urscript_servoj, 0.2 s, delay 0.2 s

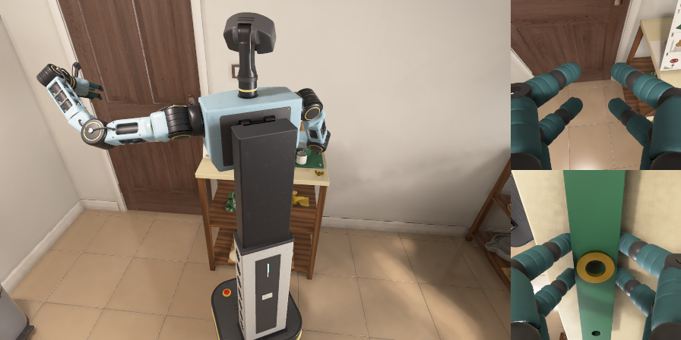R joints 19 33 -48 99 -144 87 -107, 401 -168 20, 0 0 -100, 87 -49 0, 31, tips 19 -24 130, 19 24 130, -19 24 130, -19 -24 131. L joints 50 68 -4 64 -83 87 -136, 552 535 475, 70 -44 -56, -53 -85 1, 25, tips 19 20 131, 19 -21 131, -19 -21 131, -19 20 131. Torso joints 848. Base. Camera -848 289 907, 78 -27 -56, -33 -94 0
servoj([0.3372, 0.5801, -0.8326, 1.7244, -2.5086, 1.5265, -1.8605]) # right
rq_move(183) # right
set_thumb([0.019, -0.024, 0.130]) # right
set_index([0.019, 0.024, 0.130]) # right
set_middle([-0.019, 0.024, 0.130]) # right
set_ring([-0.019, -0.024, 0.131]) # right
servoj([0.8717, 1.1929, -0.0762, 1.1137, -1.4568, 1.5154, -2.3778]) # left
rq_move(198) # left
set_thumb([0.019, 0.020, 0.131]) # left
set_index([0.019, -0.021, 0.131]) # left
set_middle([-0.019, -0.021, 0.131]) # left
set_ring([-0.019, 0.020, 0.131]) # left
set_torso([0.848])
set_base([0.000, 0.000, 0.0000])

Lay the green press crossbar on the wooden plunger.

servoj([0.3526, 0.6903, -0.7095, 1.8718, -2.3935, 1.6570, -1.8940]) # right
rq_move(217) # right
set_thumb([0.019, -0.003, 0.122]) # right
set_index([0.019, -0.008, 0.115]) # right
set_middle([-0.019, -0.008, 0.115]) # right
set_ring([-0.019, 0.009, 0.115]) # right
servoj([0.8658, 1.1947, -0.0728, 1.1168, -1.4546, 1.5138, -2.3774]) # left
rq_move(199) # left
set_thumb([0.019, 0.021, 0.131]) # left
set_ring([-0.019, 0.021, 0.131]) # left
set_base([0.000, 0.000, -0.0003])
